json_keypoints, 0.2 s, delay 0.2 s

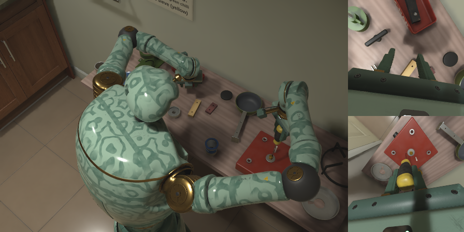R 466 -218 274, 1 0 -100, 24 97 0, 28. L 433 267 101, 22 31 -92, 81 -59 -1, 50. Base. Camera -176 -598 1308, 31 51 -81, 83 -56 -4
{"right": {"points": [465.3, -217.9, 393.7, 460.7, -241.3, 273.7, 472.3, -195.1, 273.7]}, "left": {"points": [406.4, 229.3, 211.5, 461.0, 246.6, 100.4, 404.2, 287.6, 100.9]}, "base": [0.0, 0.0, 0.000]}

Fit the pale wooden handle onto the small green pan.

{"right": {"points": [465.2, -217.9, 394.0, 463.9, -228.1, 274.0, 468.9, -208.3, 274.0]}, "left": {"points": [366.7, 177.7, 203.6, 423.2, 176.9, 92.0, 381.7, 233.3, 92.7]}}
